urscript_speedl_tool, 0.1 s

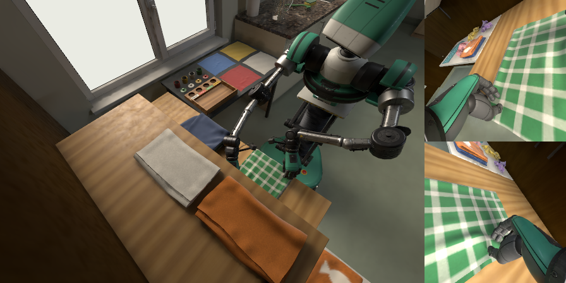R 66 926 411, 2 100 -3, -1 -3 -100, 18, tips 15 31 124, 21 63 125, 4 64 125, -13 59 122, -28 61 109. L 326 927 445, -1 100 -3, -1 3 100, 13, tips 16 -33 124, 21 -61 126, 4 -61 125, -12 -56 122, -27 -58 110. Base. Camera 949, -5 81 58, 100 6 0

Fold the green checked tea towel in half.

speedl(in_tool([0.014, -0.004, -0.049, 0.00, 0.00, 0.00]), a=5) # right
rq_move(191) # right
set_thumb([0.000, -0.055, 0.009]) # right
set_index([0.000, 0.051, 0.000]) # right
set_middle([0.000, 0.051, 0.000]) # right
set_ring([0.000, 0.101, 0.000]) # right
set_little([-0.001, 0.090, 0.000]) # right
speedl(in_tool([0.000, -0.006, -0.047, 0.00, 0.00, 0.00]), a=5) # left
rq_move(203) # left
set_thumb([-0.001, 0.053, 0.004]) # left
set_index([0.000, -0.046, -0.009]) # left
set_middle([0.000, -0.046, 0.000]) # left
set_ring([0.000, -0.086, 0.000]) # left
set_little([-0.001, -0.070, 0.000]) # left
set_base([0.000, 0.000, 0.00])
